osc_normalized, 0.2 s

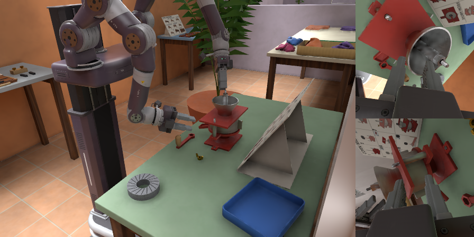R 407 -33 136, 73 59 -34, -30 -17 -94, 32. L 473 167 234, 24 -46 -85, 39 -76 52, 29. Base. Camera 804 -874 622, -43 79 -44, 89 46 -4

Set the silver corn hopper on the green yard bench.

[-0.004, 0.025, -0.012, 0.115, -0.153, 0.135, 0.31, 0.000, 0.000, 0.000, 0.000, 0.000, 0.000, 0.37, 0.000, 0.000, 0.000]
